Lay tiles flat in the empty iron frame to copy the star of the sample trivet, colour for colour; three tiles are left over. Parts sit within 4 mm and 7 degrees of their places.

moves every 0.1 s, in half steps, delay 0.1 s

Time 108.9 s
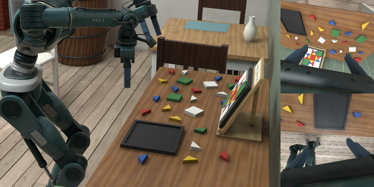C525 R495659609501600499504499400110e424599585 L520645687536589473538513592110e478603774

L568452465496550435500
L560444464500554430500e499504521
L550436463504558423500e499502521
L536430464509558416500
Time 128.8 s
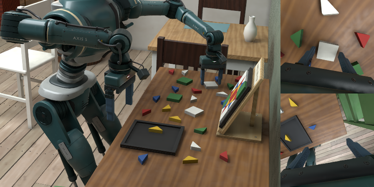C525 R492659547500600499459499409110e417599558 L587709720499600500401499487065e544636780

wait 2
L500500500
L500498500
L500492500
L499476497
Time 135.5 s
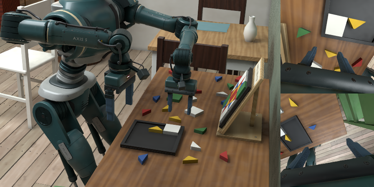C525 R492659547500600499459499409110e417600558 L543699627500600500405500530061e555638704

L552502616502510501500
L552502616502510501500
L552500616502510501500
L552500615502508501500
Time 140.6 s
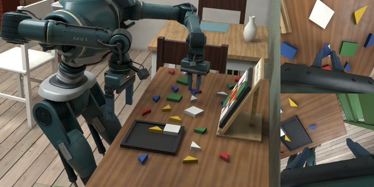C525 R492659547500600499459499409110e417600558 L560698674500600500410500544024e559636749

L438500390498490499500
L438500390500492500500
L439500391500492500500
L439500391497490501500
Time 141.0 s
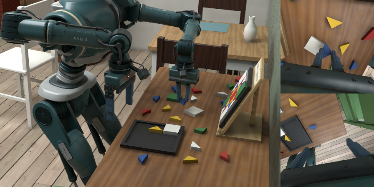C525 R492659547500600499459499409110e417600558 L547699651501600501407500537024e560639724

L439500391497490501500
L439500391498490499500
L444502397498492499500
L450506410498492499500
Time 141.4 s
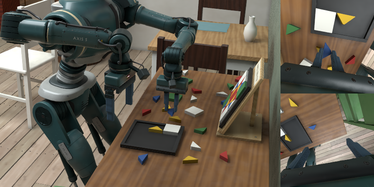C525 R492659547500600499459499409110e417600558 L534699627500600500405500530024e553640700

L466512437498494499500
L482518462
L493514483
L498506495500500500500
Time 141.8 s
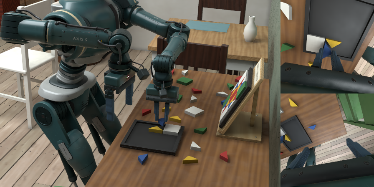C525 R491659547500600499459499409110e417600558 L526701613500600500403500526024e544641686

hold
hold
hold
L503500503
L504504506502500501500
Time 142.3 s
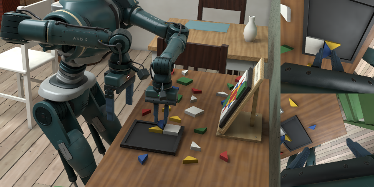C525 R492659547500600499459499409110e417600558 L525702612500600500403500526024e543642685

L504506508
L502508505502498501500
L502508501
L500506500
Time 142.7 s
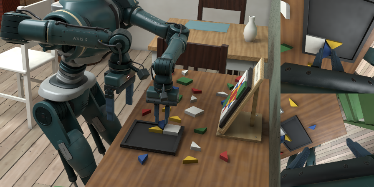C525 R492659547500600499459499409110e417600558 L526703613500600501403500525024e543642686

L498506499
L499506496
L502508494
L501510496
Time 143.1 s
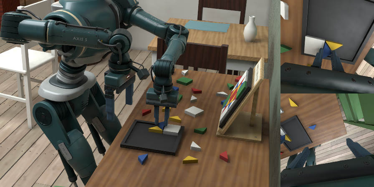C525 R492659547500600499459499409110e417600558 L526704613500600501403500525024e543643685

L500508500
L500504500
L500502500
hold
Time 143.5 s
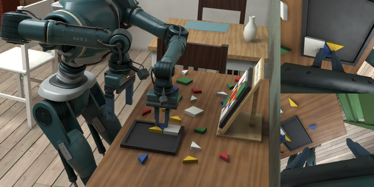C525 R492659547500600499459499409110e417600558 L526706613500600501403500525024e542643685

hold
L500500500500500500510
L500500500500500500507
hold
hold
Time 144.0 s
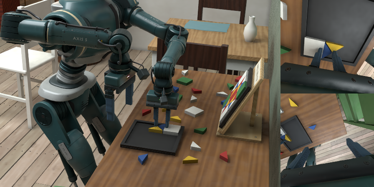C525 R492659547500600499459499409110e417600558 L526706613500600501403500525031e542644685

L500494500
L503478503498502499500
L514464516
L537466545499504502500
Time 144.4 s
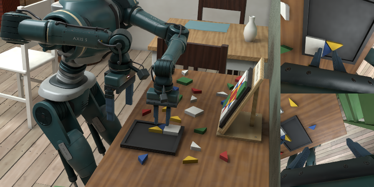C525 R492659547500600499459499409110e417600558 L526703613500600500403500526031e543643686

L560476575499506502500
L576488591500506500500
L578496596500508500540
L577500598500508500540
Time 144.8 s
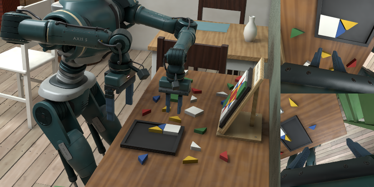C525 R492659547500600499459499409110e417600558 L540698629500600500405500530031e553640700

L579500599502508501540
L580500597502508501532
L578502596502508501500
L577502598500508500500
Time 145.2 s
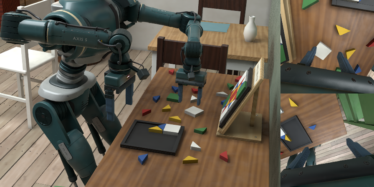C525 R492659547500600499459499409110e417600558 L557698650500600500407500536067e559638723

L579500599500508500500
L579500599503508499500
L580500597503508499500
L580500597500508500500
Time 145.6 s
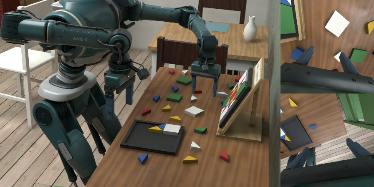C525 R492659547500600499459499409110e417600558 L573699671500600500409500542077e560637743

L579500599500508500500
L579500599502508501500
L577500598502508501500
L577500598501508498500
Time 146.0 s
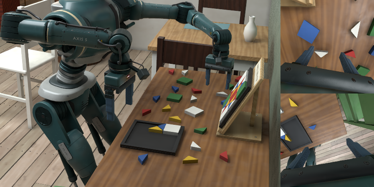C525 R492659547500600499459499409110e417600558 L591699692499600500412499547077e557636757

L577502598501508498500
L577500598500508500500e492488523
L580500597500508500500
L580498597501508498500
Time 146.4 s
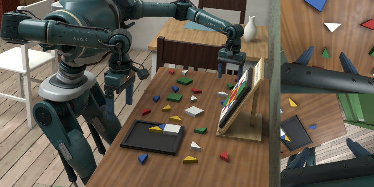C525 R492659547500600499459499409110e417600558 L607699713499600500415499552077e554634764

L576502596501508498500
L572508590501508498500
L562514576502508501500
L540522548
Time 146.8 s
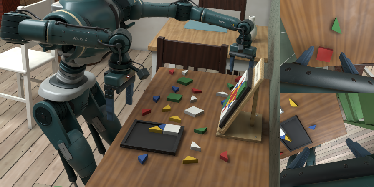C525 R492659547500600499459499409110e417600558 L623700733499600499418500557077e554635763

L521524525
L507516509
L502506501501500498500
hold
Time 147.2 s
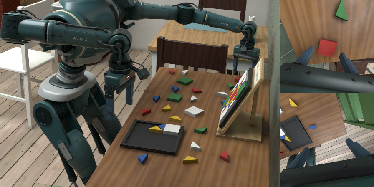C525 R492659547500600499459499409110e417600558 L628703738499600500419499558077e556637757

hold
hold
L501506498501500498492
L501514498
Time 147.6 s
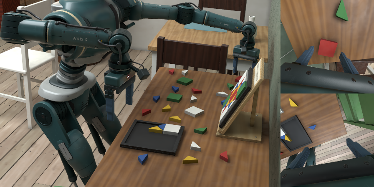C525 R492659547500600499459499409110e417600558 L628704738500600500418500558076e556637757

L500522500500502500500
L500526500
L500522500
L500514500
